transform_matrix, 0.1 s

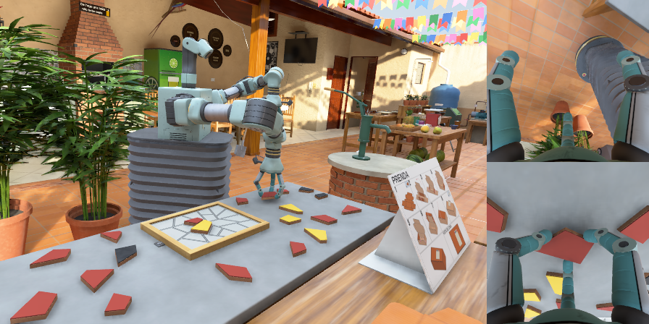R 402 -161 29, 0 0 -100, 94 33 0, 54, tips 0 -35 147, 30 17 146, -31 18 146. L 391 281 253, 0 -1 -100, 26 -97 1, 142, tips 0 82 147, 71 -41 147, -71 -41 147. Base. Camera 370 -1457 454, -6 97 -23, 100 8 6
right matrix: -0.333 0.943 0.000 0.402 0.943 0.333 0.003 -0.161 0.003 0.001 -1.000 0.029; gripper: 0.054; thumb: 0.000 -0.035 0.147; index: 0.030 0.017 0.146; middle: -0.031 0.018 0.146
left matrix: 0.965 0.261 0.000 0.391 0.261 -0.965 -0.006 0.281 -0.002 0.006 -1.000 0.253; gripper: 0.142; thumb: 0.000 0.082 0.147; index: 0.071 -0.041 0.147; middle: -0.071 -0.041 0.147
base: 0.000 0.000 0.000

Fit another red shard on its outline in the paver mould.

right matrix: -0.138 0.990 -0.007 0.398 0.990 0.138 -0.003 -0.200 -0.002 -0.007 -1.000 0.054; gripper: 0.039; thumb: 0.000 -0.030 0.145; index: 0.023 0.014 0.144; middle: -0.024 0.014 0.144
left matrix: 0.965 0.261 0.001 0.391 0.261 -0.965 -0.005 0.281 -0.001 0.005 -1.000 0.253
